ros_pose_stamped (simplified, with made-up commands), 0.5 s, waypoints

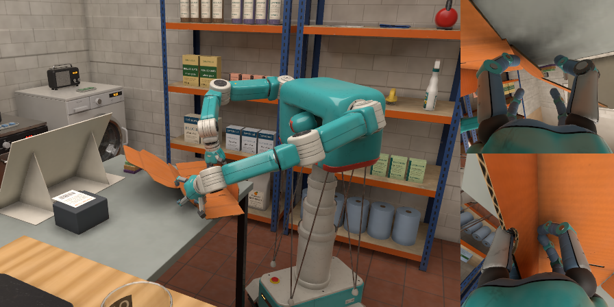R 456 -62 811, -22 2 -98, 62 -77 -16, 8, tips 0 -11 119, 9 0 118, 0 10 118, -11 0 120. L 644 115 854, 13 -83 -54, 76 43 -48, 73, tips 0 43 123, 43 0 123, 0 -43 123, -43 0 123. Base. Camera 976 1266 1424, -37 -87 -34, -92 39 2
right_pose: {position: {x: 0.4564, y: -0.0624, z: 0.8113}, orientation: {x: -0.935, y: -0.337, z: 0.100, w: 0.048}}
right_gripper: {position: 0.0076}
right_thumb: {thumb_x: 0.0000, thumb_y: -0.0113, thumb_z: 0.1193}
right_index: {index_x: 0.0092, index_y: 0.0000, index_z: 0.1183}
right_middle: {middle_x: 0.0000, middle_y: 0.0097, middle_z: 0.1182}
right_ring: {ring_x: -0.0114, ring_y: 0.0000, ring_z: 0.1200}
left_pose: {position: {x: 0.6437, y: 0.1155, z: 0.8543}, orientation: {x: 0.343, y: 0.808, z: -0.407, w: 0.254}}
left_gripper: {position: 0.0725}
left_thumb: {thumb_x: 0.0000, thumb_y: 0.0427, thumb_z: 0.1234}
left_index: {index_x: 0.0428, index_y: 0.0000, index_z: 0.1230}
left_middle: {middle_x: 0.0000, middle_y: -0.0432, middle_z: 0.1231}
left_ring: {ring_x: -0.0429, ring_y: 0.0000, ring_z: 0.1232}
base: {forward: 0.0000, left: 0.0000, turn_left: 0.000}

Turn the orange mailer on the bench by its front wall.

right_pose: {position: {x: 0.4539, y: -0.0628, z: 0.8016}, orientation: {x: -0.935, y: -0.337, z: 0.105, w: 0.047}}
right_gripper: {position: 0.0034}
right_thumb: {thumb_x: 0.0000, thumb_y: -0.0087, thumb_z: 0.1182}
right_index: {index_x: 0.0081, index_y: 0.0000, index_z: 0.1189}
right_middle: {middle_x: 0.0000, middle_y: 0.0087, middle_z: 0.1192}
right_ring: {ring_x: -0.0085, ring_y: 0.0000, ring_z: 0.1186}
left_pose: {position: {x: 0.6299, y: 0.0677, z: 0.8569}, orientation: {x: 0.392, y: 0.788, z: -0.403, w: 0.250}}
left_gripper: {position: 0.0774}
left_thumb: {thumb_x: 0.0000, thumb_y: 0.0457, thumb_z: 0.1234}
left_index: {index_x: 0.0458, index_y: 0.0000, index_z: 0.1230}
left_middle: {middle_x: 0.0000, middle_y: -0.0452, middle_z: 0.1231}
left_ring: {ring_x: -0.0459, ring_y: 0.0000, ring_z: 0.1232}
